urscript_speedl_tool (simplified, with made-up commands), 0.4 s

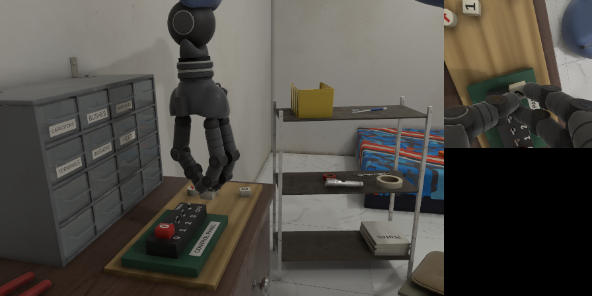R -41 239 612, 3 100 -5, 82 -5 -57, 0, tips 0 -10 176, 15 15 179, -15 5 175. Base. Camera 343, -1 28 96, 100 4 0

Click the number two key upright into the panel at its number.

speedl(in_tool([-0.169, -0.004, -0.021, -0.02, 0.02, 0.01]), a=5)
rq_move(255)
set_thumb([0.000, 0.000, 0.000])
set_index([0.000, 0.000, 0.000])
set_middle([0.000, 0.000, 0.000])
set_base([0.000, 0.000, 0.000])
